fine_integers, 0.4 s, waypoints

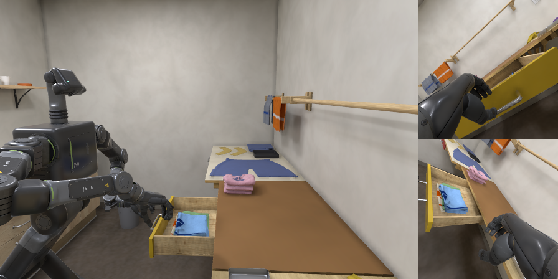R 426 -160 953, 12 13 -98, 69 70 18, 43, tips 15 18 125, 21 76 125, 3 75 126, -13 76 122, -27 78 110. L 269 233 775, 68 0 -73, -73 1 -68, 32, tips 15 -23 125, 21 -71 125, 4 -70 125, -12 -71 122, -28 -73 109. Base. Camera 660 -982 1390, -5 98 -18, 100 5 -1
42559,-16043,95311,11675,28333,2535,4261,1488,1804,12450,2127,7591,12539,349,7539,12552,-1294,7633,12176,-2721,7829,10960,26945,23332,77452,-17782,17914,-7021,3210,1512,-2325,12458,2095,-7055,12534,402,-7016,12531,-1242,-7104,12201,-2768,-7322,10922,0,0,0

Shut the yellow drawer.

42572,-16045,95303,11674,28330,2517,4252,1504,1844,12452,2124,7603,12538,356,7459,12545,-1289,7562,12177,-2715,7849,10958,27385,23310,74545,-17498,17694,-7316,3079,1512,-2425,12458,2095,-6955,12534,405,-7022,12528,-1242,-7004,12201,-2768,-7222,10922,-1,11,2
